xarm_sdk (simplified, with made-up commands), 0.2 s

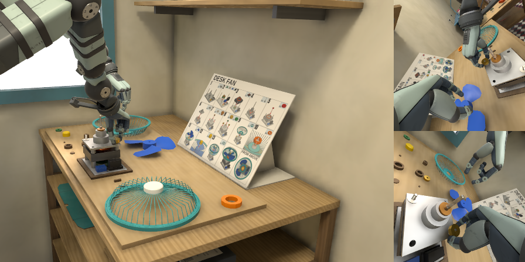R 478 35 100, -1 0 -100, 80 59 0, 11, tips 12 24 104, 13 58 105, 5 36 55, -8 34 49. L 532 164 163, 0 0 -100, -49 87 0, 14, tips 13 -21 105, 13 -58 106, 5 -37 62, -8 -34 55. Base. Camera 124 -1003 469, 50 81 -30, 86 -51 4
right.set_servo_cartesian([477.7, 35.2, 100.4, -179.8, -0.3, 126.5])
right.set_gripper_position(119)
right.move_thumb(11.6, 23.6, 104.2)
right.move_index(13.0, 58.3, 105.0)
right.move_middle(5.2, 36.5, 54.7)
right.move_ring(-8.2, 34.2, 49.4)
left.set_servo_cartesian([532.3, 163.9, 163.2, 179.8, 0.1, -150.4])
left.set_gripper_position(147)
left.move_thumb(13.0, -20.7, 104.5)
left.move_index(13.1, -57.6, 105.5)
left.move_middle(5.4, -36.8, 62.4)
left.move_ring(-8.3, -33.7, 55.4)
base.move(0.0, 0.0, 0.0)

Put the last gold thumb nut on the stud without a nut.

right.set_servo_cartesian([478.3, 35.9, 100.7, -179.7, -0.4, 154.9])
right.set_gripper_position(100)
right.move_thumb(10.7, 24.3, 103.3)
right.move_index(12.8, 56.9, 104.7)
right.move_middle(5.2, 36.5, 54.8)
right.move_ring(-8.1, 34.2, 49.5)
left.set_servo_cartesian([532.3, 164.4, 163.1, 179.8, 0.0, -150.4])
left.set_gripper_position(145)
left.move_thumb(13.0, -20.8, 104.5)
left.move_index(13.1, -57.5, 105.5)
left.move_middle(5.4, -36.9, 62.6)
left.move_ring(-8.3, -33.8, 54.7)
